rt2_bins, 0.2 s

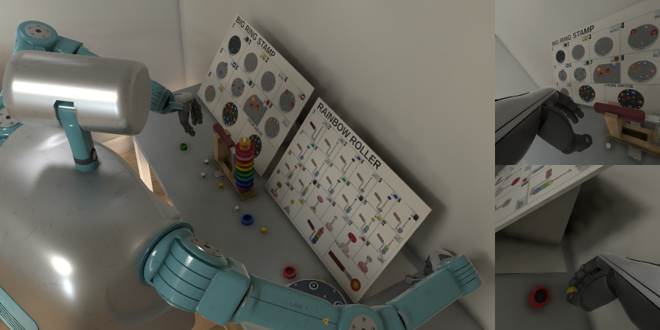R 572 -487 836, 0 0 -100, 91 42 0, 8, tips 15 36 124, 24 59 125, 6 59 125. L 521 232 931, 15 -27 -95, -87 -49 0, 32, tips 15 -23 124, 24 -71 125, 6 -70 125. Base. Camera -254 -628 1975, 53 45 -72, 66 -75 1

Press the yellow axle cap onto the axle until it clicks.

0 109 127 141 128 128 128 255 128 129 128 128 128 128 128 128 128 128 128 128 128 128 128 169 128 128 128 128 128 128 128 128 128 128 128 128
